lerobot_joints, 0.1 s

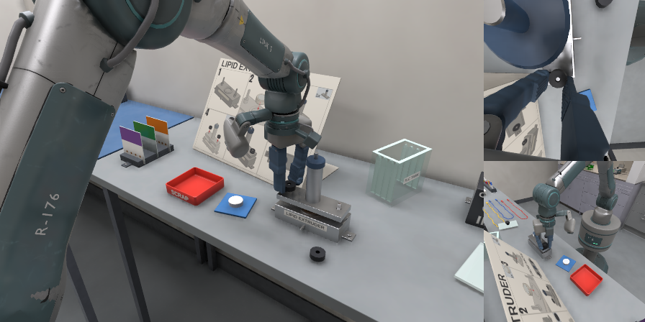R joints 16 33 87 0 60 -62, 608 -165 76, 0 0 -100, -72 69 0, 27. Torso joints 32. Camera -7 -267 473, 84 26 -47, 28 -96 -4
{"j1.pos": 16.0, "j2.pos": 32.6, "j3.pos": 87.1, "j4.pos": 0.1, "j5.pos": 59.9, "j6.pos": -62.2, "grip.pos": 30, "t1.pos": 31.5}

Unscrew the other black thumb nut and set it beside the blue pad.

{"j1.pos": 16.6, "j2.pos": 31.7, "j3.pos": 88.5, "j4.pos": -0.2, "j5.pos": 59.1, "j6.pos": -94.1, "grip.pos": 21, "t1.pos": 31.5}
